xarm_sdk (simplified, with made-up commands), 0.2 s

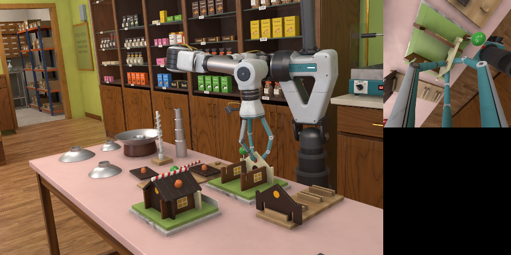R 462 -8 95, -2 3 -100, -96 28 3, 19, tips 0 -7 198, 18 9 199, -17 10 200. Base. Camera 1569 654 502, -75 -63 -22, -63 77 -8
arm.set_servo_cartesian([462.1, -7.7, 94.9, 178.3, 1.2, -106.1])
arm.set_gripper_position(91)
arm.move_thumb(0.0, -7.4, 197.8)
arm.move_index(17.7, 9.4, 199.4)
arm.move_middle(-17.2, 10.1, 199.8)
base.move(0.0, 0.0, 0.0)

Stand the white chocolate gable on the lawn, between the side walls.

arm.set_servo_cartesian([462.8, -7.3, 94.9, 178.3, 1.2, -106.1])
arm.set_gripper_position(96)
arm.move_thumb(0.0, -8.4, 197.8)
arm.move_index(18.7, 9.4, 199.4)
arm.move_middle(-18.2, 10.1, 199.8)
